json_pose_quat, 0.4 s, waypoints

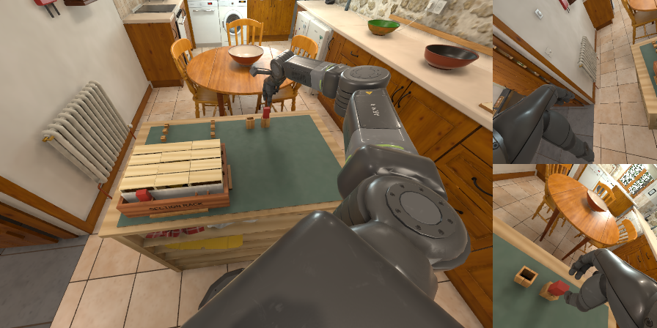R 591 -593 159, 0 0 -100, 86 -51 0, 29, tips 15 24 125, 24 69 126, 6 69 126, -10 40 66, -21 39 60. L 459 427 531, 0 0 -100, -100 0 0, 96, tips 15 12 123, 21 -106 124, 4 -106 125, -13 -107 122, -28 -104 102. Base. Head -38 50. Camera 54 -48 604, 50 -39 -77, -61 -79 0
{"right": {"position": [0.591, -0.593, 0.159], "rotation": [0.002, -0.868, -0.497, 0.002], "gripper": 0.029, "thumb": [0.015, 0.024, 0.125], "index": [0.024, 0.069, 0.126], "middle": [0.006, 0.069, 0.126], "ring": [-0.010, 0.040, 0.066], "little": [-0.021, 0.039, 0.060]}, "left": {"position": [0.459, 0.427, 0.531], "rotation": [0.002, 0.707, -0.707, 0.000], "gripper": 0.096, "thumb": [0.015, 0.012, 0.123], "index": [0.021, -0.106, 0.124], "middle": [0.004, -0.106, 0.125], "ring": [-0.013, -0.107, 0.122], "little": [-0.028, -0.104, 0.102]}, "base": [0.000, 0.000, 0.000], "head": [-0.659, 0.876]}

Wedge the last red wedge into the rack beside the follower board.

{"right": {"position": [0.592, -0.594, 0.153], "rotation": [-0.002, -0.868, -0.497, 0.001], "middle": [0.006, 0.068, 0.126], "ring": [-0.010, 0.040, 0.065], "little": [-0.021, 0.039, 0.059]}, "left": {"position": [0.459, 0.428, 0.531], "rotation": [0.003, 0.707, -0.707, 0.001]}, "head": [-0.662, 0.875]}
